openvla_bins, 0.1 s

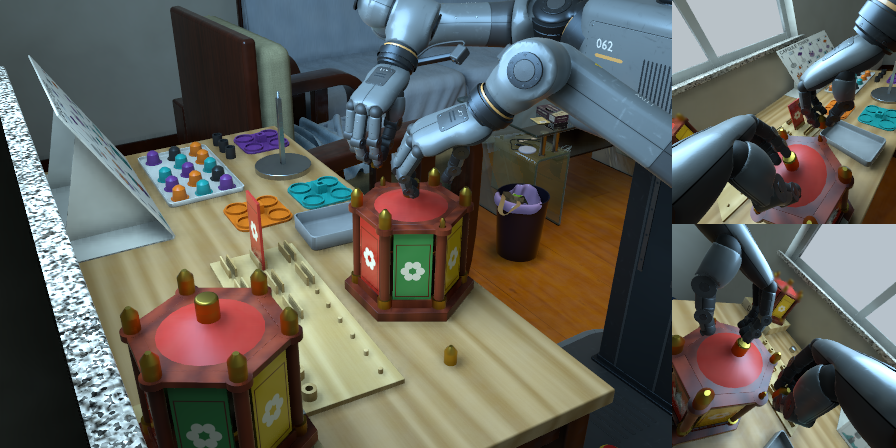R 66 -109 1096, -3 91 42, -63 31 -71, 6, tips 16 36 123, 24 58 125, 6 58 125, -13 51 121. L 135 -71 1008, -1 66 75, 100 -3 4, 35, tips 17 -21 124, 26 -72 125, 6 -72 125, -15 -73 121. Base. Camera 627, -3 -88 -48

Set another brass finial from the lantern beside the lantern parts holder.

118 130 143 128 137 133 0 128 128 128 128 128 128 128 128 128 128 128 128 127 124 125 128 128 128 94 128 128 128 128 128 128 128 128 128 128 128 128 128 128 128
